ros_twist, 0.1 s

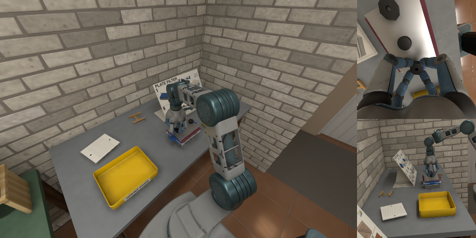R 430 -279 115, 0 0 -100, -40 92 0, 28, tips 0 -23 156, 24 0 157, 0 24 157, -23 0 157. Base. Camera 1 105 705, 55 -51 -66, -69 -73 0

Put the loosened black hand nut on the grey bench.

twist: {linear: {x: 0.000, y: 0.000, z: 0.000}, angular: {x: 0.00, y: 0.00, z: 0.00}}
gripper: {position: 0.013}
thumb: {thumb_x: 0.000, thumb_y: -0.013, thumb_z: 0.009}
index: {index_x: 0.000, index_y: 0.000, index_z: 0.000}
middle: {middle_x: 0.005, middle_y: 0.009, middle_z: 0.010}
ring: {ring_x: -0.009, ring_y: 0.000, ring_z: 0.010}
cmd_vel: {linear: {x: 0.000, y: 0.000}, angular: {z: 0.00}}
